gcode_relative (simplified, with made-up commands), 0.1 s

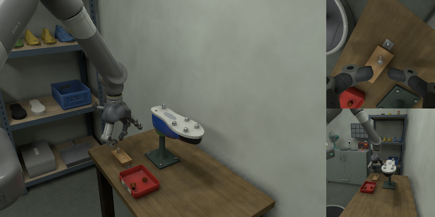R 533 212 74, 0 0 -100, 88 47 0, 24, tips 0 -25 158, 30 125 157, 0 22 160, -30 125 157. Camera 128 -648 644, 54 73 -41, 81 -59 0

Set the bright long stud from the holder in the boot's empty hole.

G91 G1 X0.1 Y0.1 Z-2.9 A0.0 B0.0 C0.0 S24.0
